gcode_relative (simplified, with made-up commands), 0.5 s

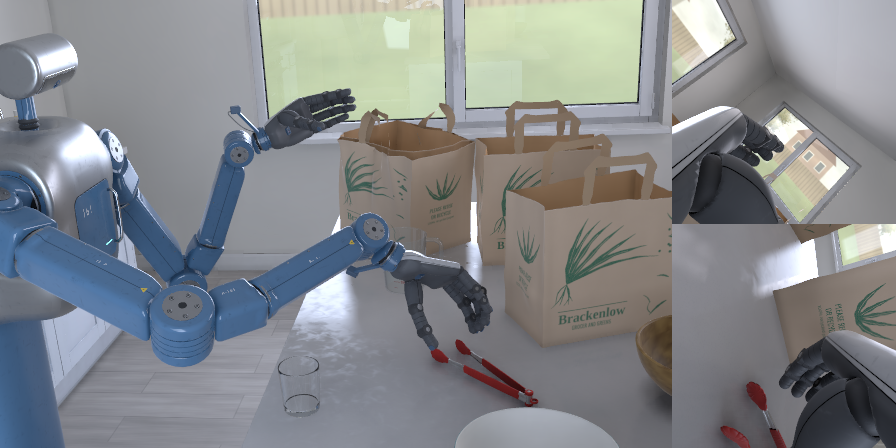R 971 -87 63, 38 -44 -81, 76 65 1, 93, tips 21 9 177, 30 124 178, 6 124 178, -18 125 173, -39 127 155. L 667 424 443, 91 -39 13, -34 -89 -31, 136, tips 21 15 175, 30 -148 177, 6 -149 178, -18 -150 173, -40 -147 146. Camera 989 -1643 844, -15 93 -32, 99 14 -6

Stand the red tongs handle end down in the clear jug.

T1 G91 G1 X-1.5 Y0.9 Z-2.1 A0.0 B-0.3 C-1.2 S92.9
T2 G91 G1 X-0.1 Y0.1 Z0.0
